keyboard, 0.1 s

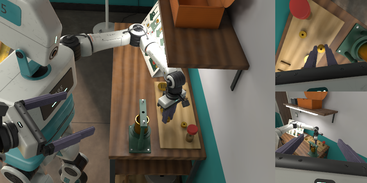R -123 619 488, 74 27 62, 63 7 -78, 128. L 217 1087 848, 1 100 0, -77 0 -64, 27. Base. Camera 1154, 5 73 68, 100 -7 0

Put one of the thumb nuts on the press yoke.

L> d1 r14 s10 q4 x27
